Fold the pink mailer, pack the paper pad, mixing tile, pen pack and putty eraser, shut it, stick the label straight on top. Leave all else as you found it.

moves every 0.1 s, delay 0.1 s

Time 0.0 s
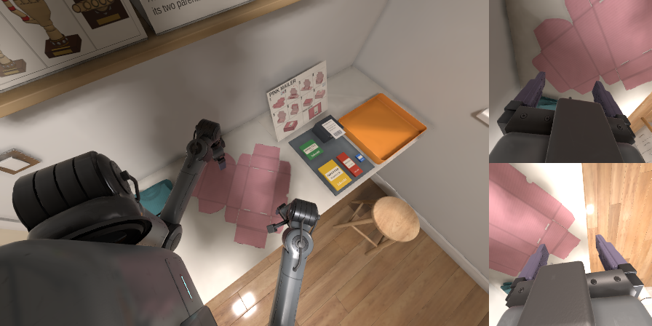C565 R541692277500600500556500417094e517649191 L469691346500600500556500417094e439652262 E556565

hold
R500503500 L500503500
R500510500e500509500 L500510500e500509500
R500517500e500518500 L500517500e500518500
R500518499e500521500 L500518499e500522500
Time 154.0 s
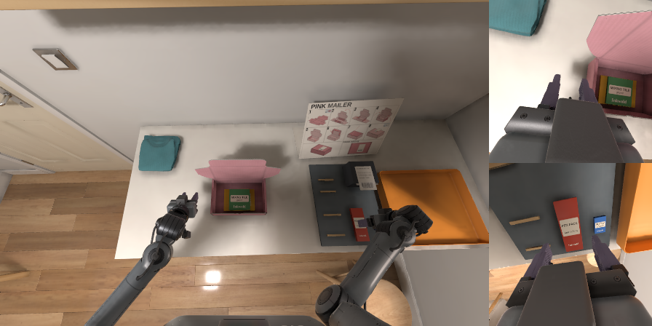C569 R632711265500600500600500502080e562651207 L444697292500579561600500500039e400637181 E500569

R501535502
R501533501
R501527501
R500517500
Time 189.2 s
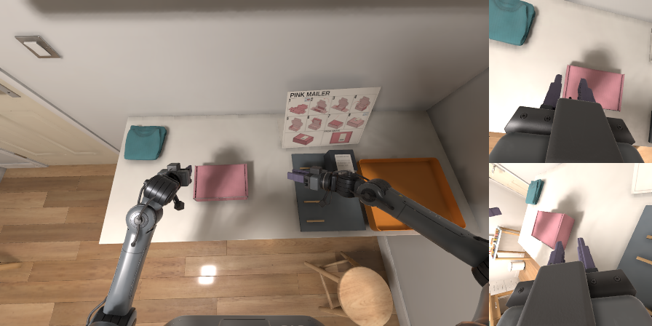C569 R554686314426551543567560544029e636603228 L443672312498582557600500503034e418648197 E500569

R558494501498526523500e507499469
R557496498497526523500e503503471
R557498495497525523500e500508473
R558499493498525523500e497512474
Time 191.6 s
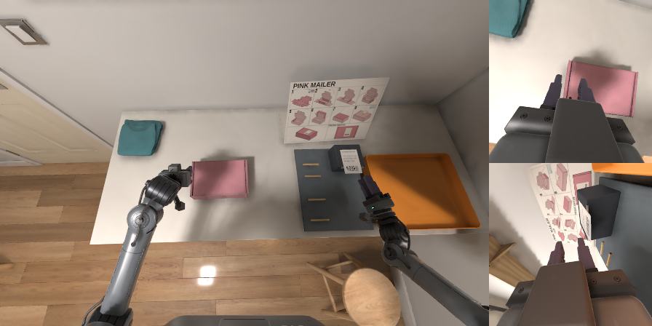C569 R621685308478508597500600491029e632614201 L442674312498582557600500503034e415647197 E500569

R500520500e500520500 L500519500e501520500
R500519500e500519500 L500519500e501520500
R500516500e503516500 L500516500e504521501
R500508500e504510500 L500509500e507518501
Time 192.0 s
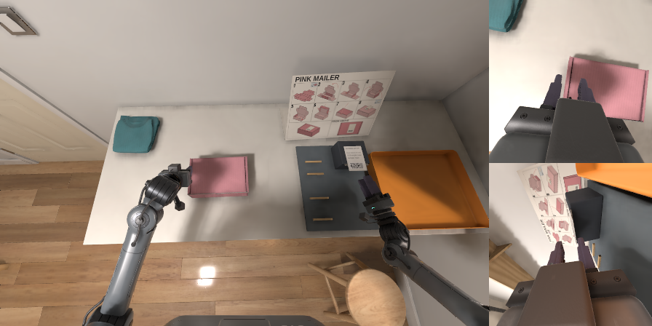C569 R621685308478509597500600491029e632614201 L442673312498582557600500503034e416647197 E500569

hold
hold
hold
hold
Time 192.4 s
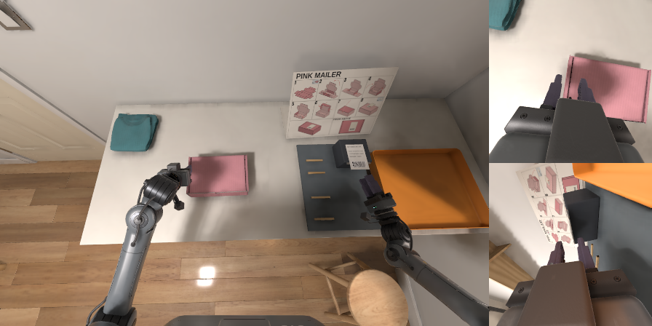C569 R621683308478508597500600491029e633613200 L442672312498582557600500503034e417648197 E500569

hold
R499502506
R497503513
R495503518500499500500
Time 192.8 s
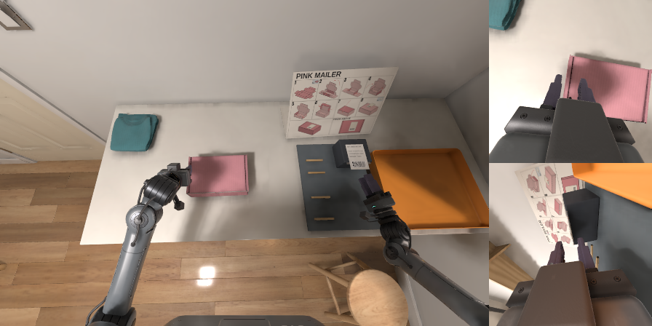C569 R621684311478509597500600491029e632614202 L442672312498582557600500503034e417648197 E500569

R495503520
R497502518
R497501514500500500472
R498501507
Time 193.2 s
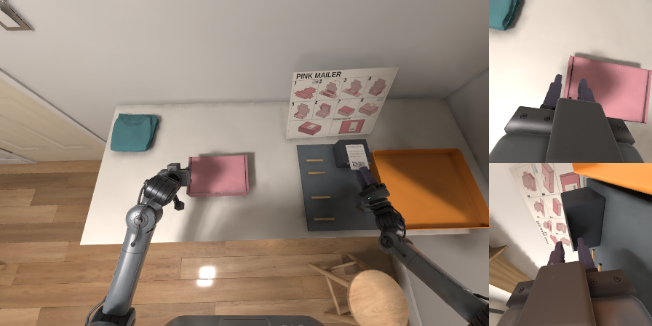C569 R619685319477508597501600492029e630617206 L442672312498582557600500503034e417648197 E500569

hold
hold
R501500500
hold
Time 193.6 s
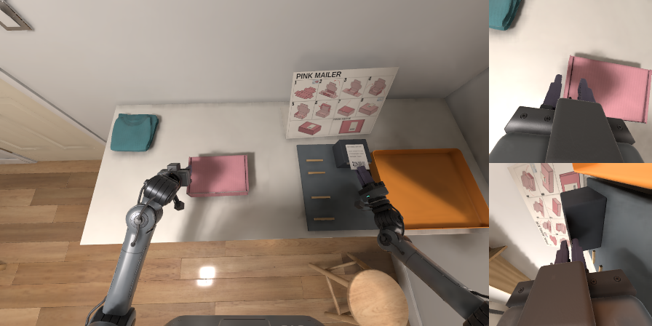C569 R619685319477508597500600492001e630618206 L442672312498582557600500503034e417648197 E500569

hold
L500500500
hold
hold
R500490493
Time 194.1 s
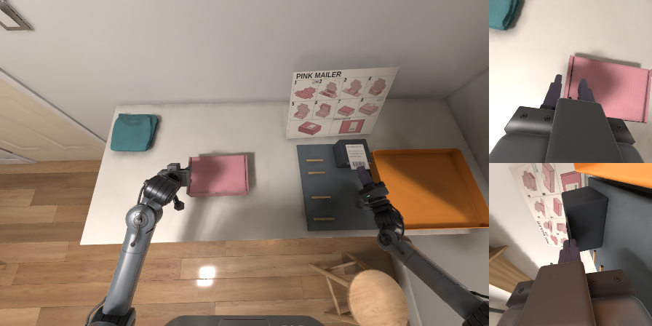C569 R619685319477507597500600493000e630618206 L442672312498582557600500503034e417648197 E500569

R498478484
R487471470
R471471466e519465489
R453482479501500500500
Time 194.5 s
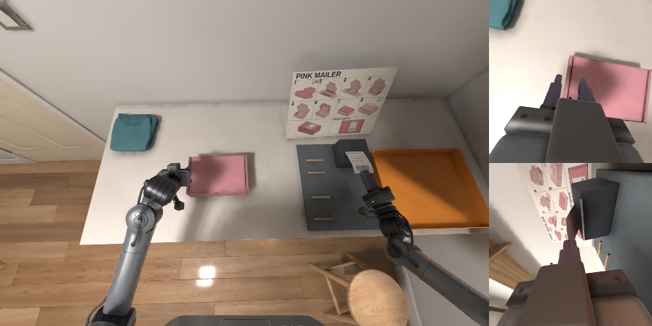C569 R612673309477509597501600491000e638604201 L443672312498582557600500503034e417648197 E500569

R439494493502500500500
R433500498503499500500
R433501498
R434500498502500500500e479531498
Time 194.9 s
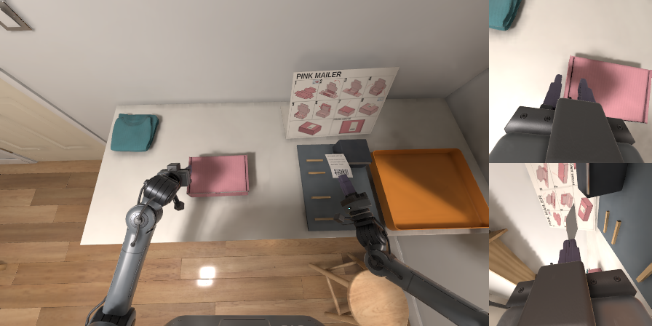C569 R584672306477506597501600494000e632613198 L442672312498582557600500503034e417648197 E500569

R434500498e475532500
R433500498502499501500e471533500
R434501498
R435501498501499500500
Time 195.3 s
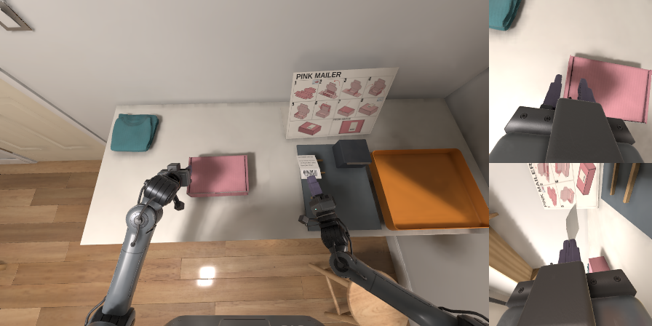C569 R555672305476504597500600496000e619628198 L442672312498582557600500503034e417648197 E500569

R434501498502499500500
R434501498e457531504
R434501498501499500500e455528506
R435501498501499500500e451524506
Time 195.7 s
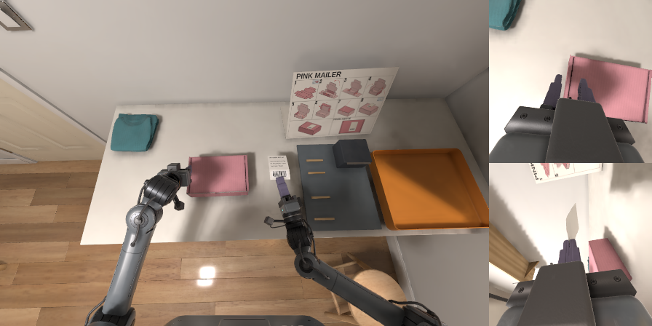C569 R525672304475501597501600499000e600642199 L442672312498582557600500503034e417648197 E500569

R434501498501500500500e448521506
R434502498501500500500e446518506
R435503497e445513505
R438503497e445508506
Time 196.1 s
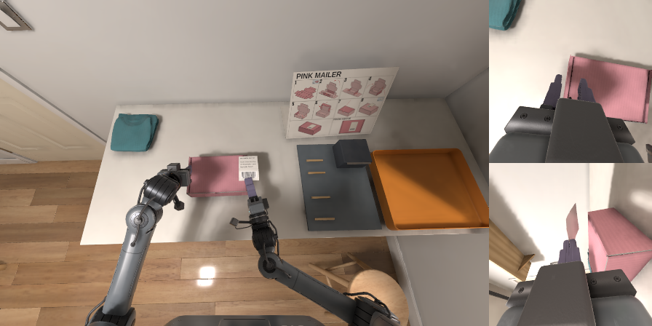C569 R496673303475500597501600500000e575650201 L442672312498582557600500503034e417648197 E500569

R442504498e448504506
R451503498e456501505
R464502498
R482501499
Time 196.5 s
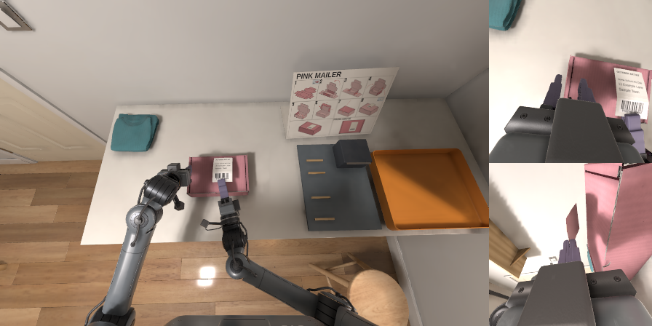C569 R474675302475500597500600500000e555651203 L442672312498582557600500503034e417648197 E500569

R495500500
hold
hold
R498509499 L513502505496500500500
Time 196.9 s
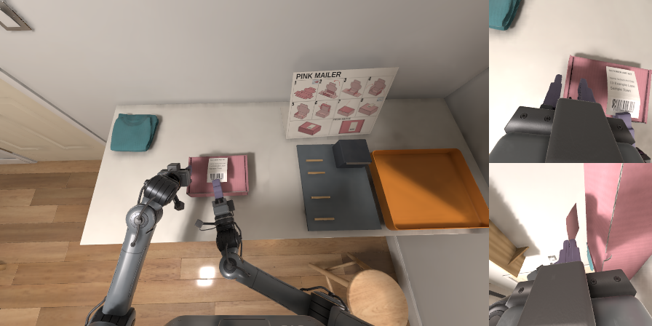C569 R473675302475500597501600500000e554651203 L442672312498582557600500503034e417648197 E500569

R497516499 L527504512493500500500
R499515501 L540505519490500500500
R499511501499499500500 L549507521487500500500
R500510500495499500500 L550510521487500499500
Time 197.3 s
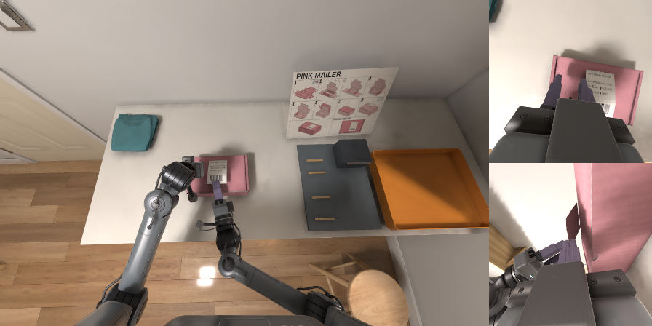C569 R472681302475500597500600500000e551650204 L459675319498590544600500503034e426650215 E500569

R501510499491500499500 L544515518488500499500
R500509497489500499500 L528523510493500500500
R500507497489500500500 L512527504498500500500
R499504498493500500500 L502521500
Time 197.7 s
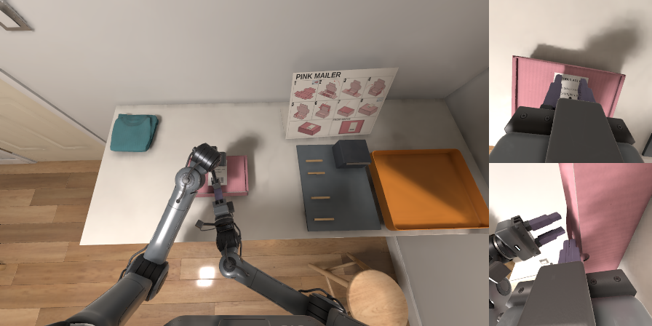C569 R472685301475515596501599485000e552650202 L472684325498594533600500504034e433649227 E500569

R499501499498500500510 L500512500
R500499500500500500508
L500506500
R500500500
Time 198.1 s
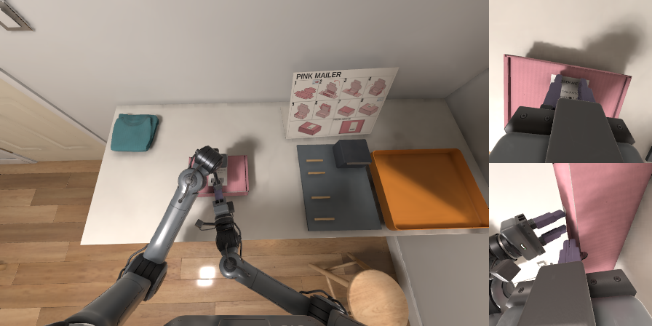C569 R472684301475517595501599483010e553650201 L472686325499594534600500504034e433649226 E500569

hold
R500502499
R501499498500500500522
R505496487
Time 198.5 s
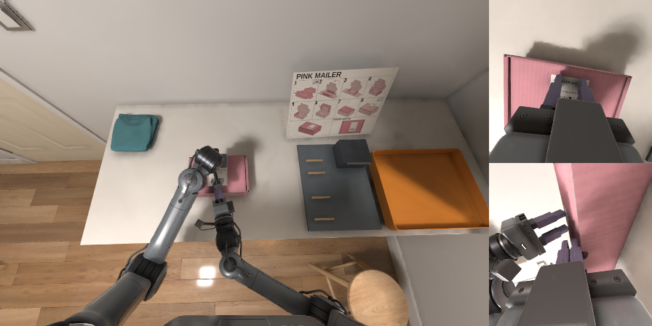C569 R472684301475517595501599483006e553650201 L472686325499594534600500504034e433649226 E500569

R512492476e518500486
R524485472e531500482
R535479475500500500540e540498480 L500504500
R543477481500500500540e545495482 L500500499
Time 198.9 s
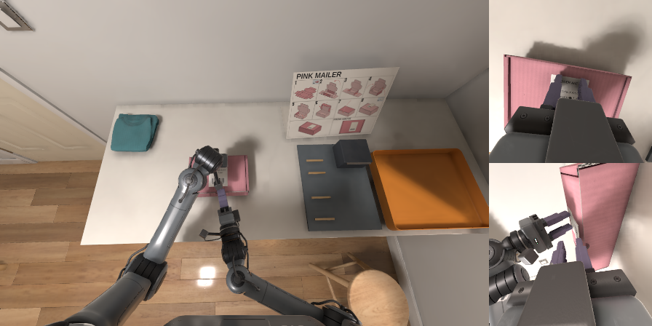C569 R482678290474517595501598482037e566650193 L472686325499594534600500504034e433649227 E500569

R546478488500501500540e547492487 L500495495
R546480492501501500534 L501494481
R543482494501500500500 L501498469
R536485494 L500504475
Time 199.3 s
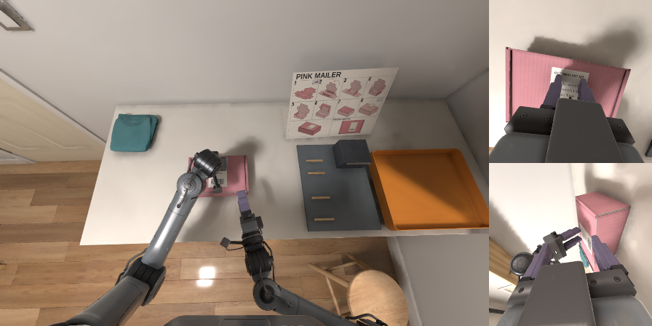C569 R502669286475517595501598482085e586645188 L472685317499594534600500504034e430649221 E500569

R527488496 L500506491
R514493500 L499506500
L499505501
L499499499
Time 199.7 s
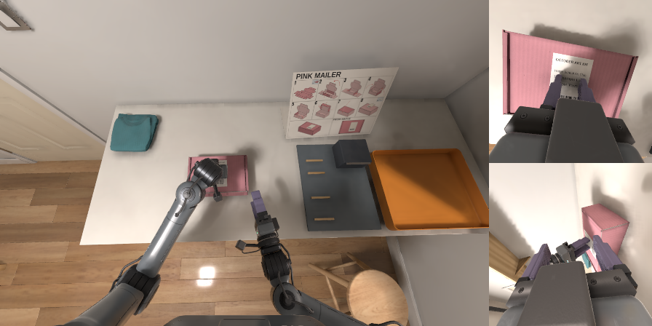C569 R509666285475517595501598483085e593643187 L473686315499594534600500504034e428650219 E500569

L499494495
L501493481
L501497470
L500504476
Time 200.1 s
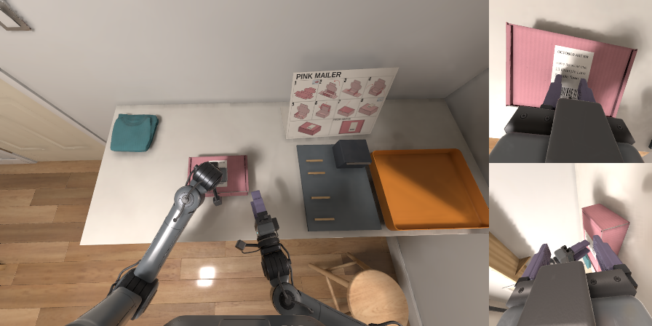C569 R509666285475517595501598483085e593643187 L473684307499594534600500504034e425650214 E500569

L500507490
L501507499
L500507501
hold
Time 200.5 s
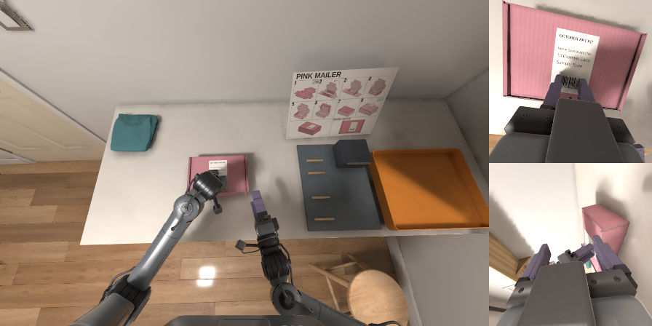C569 R509666285475517595501598483085e593643187 L473687305499594534600500504034e423649212 E500569

L500505500
hold
hold
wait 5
L493489497500500500540e491498501
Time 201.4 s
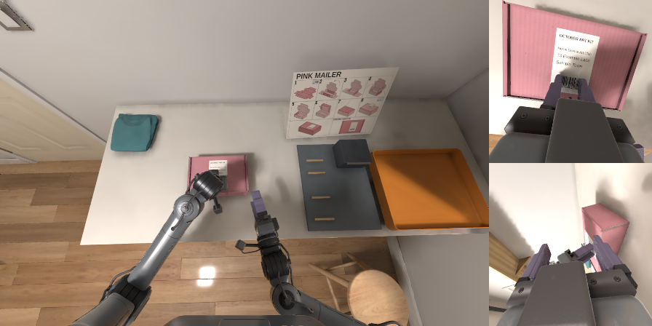C569 R509666285475517595501598483085e593643187 L473687305499594534600500504034e423649212 E500569

L485475493501500500540
R500500500 L469468485504500500540
L455473479506500500540
L449478476506500500540
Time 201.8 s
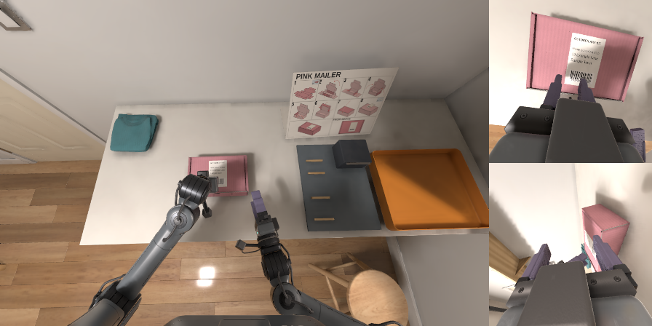C569 R509666285475517595501598483085e593643187 L460676299499592539600499504047e415648203 E500569

L450480476506500500538
L453481479506500501500
L456482481506500501500
L462485483505499501500
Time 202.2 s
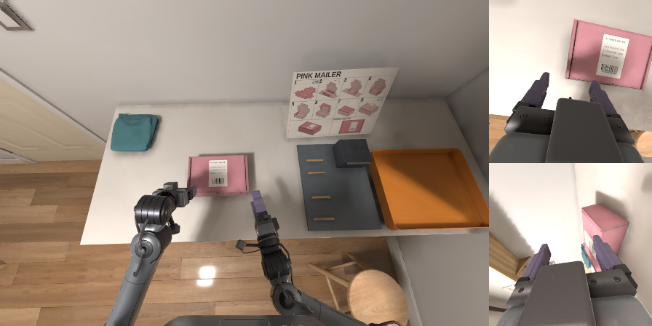C569 R509666285475517595501598483085e593643187 L440667289499588547600499503085e428645178 E500569

L470490486503499501500
L480494492
hold
hold
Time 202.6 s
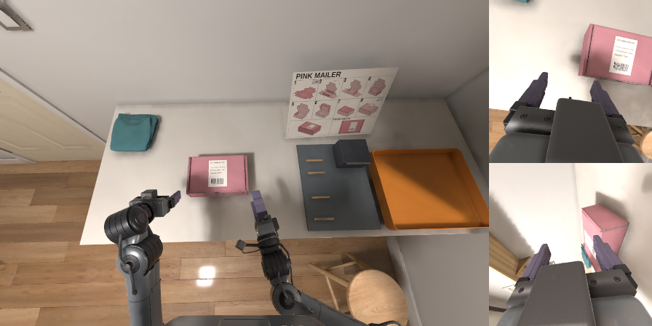C569 R509666285475517595501599483085e593643187 L431664285499587549600500503085e449644174 E500569

hold
hold
hold
hold
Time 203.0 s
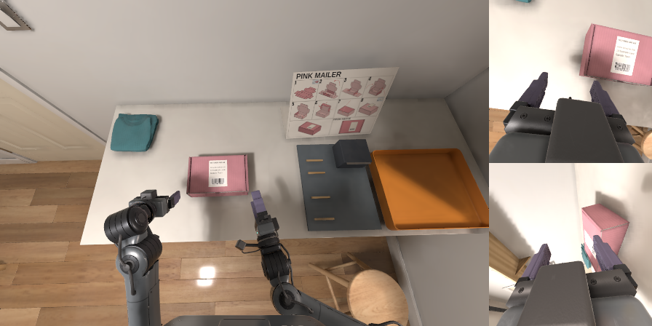C569 R509666285475517595501598483085e593643187 L431664285498587549600500504085e447644174 E500569

hold
hold
L500500500501500500500
hold
hold
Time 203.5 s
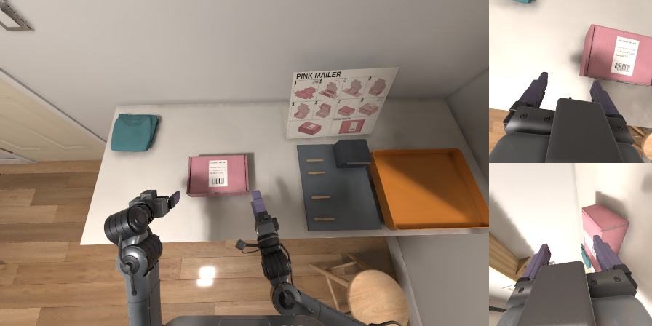C569 R509666285475517595501598483085e593643187 L431664285498587550600500504085e449644174 E500569

hold
hold
hold
hold
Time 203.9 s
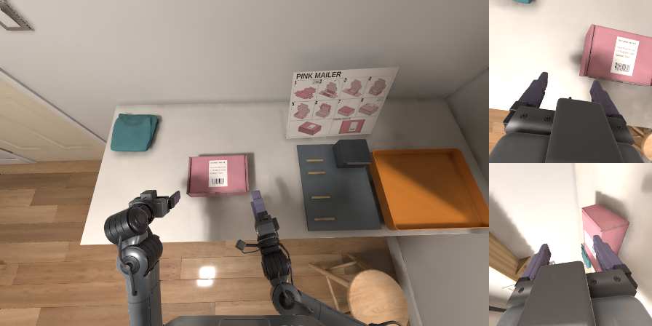C569 R509666285475517595501598483085e593643187 L431664285498587550600500504085e449644174 E500569

done
